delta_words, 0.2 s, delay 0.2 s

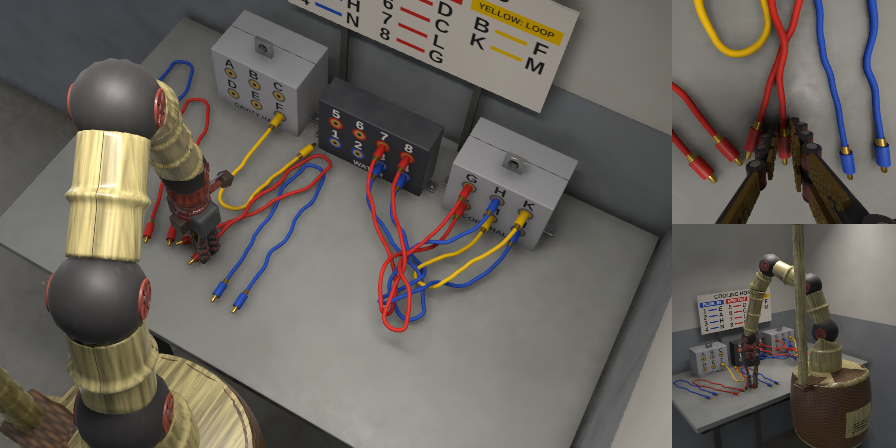R -232 1430 758, 0 100 0, 76 0 -65, 15. Base. Camera 1450, 2 87 50, 100 -2 0

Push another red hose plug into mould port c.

R up 58 near 1 tipnear 8 tipleft 7 close 15 B500500500
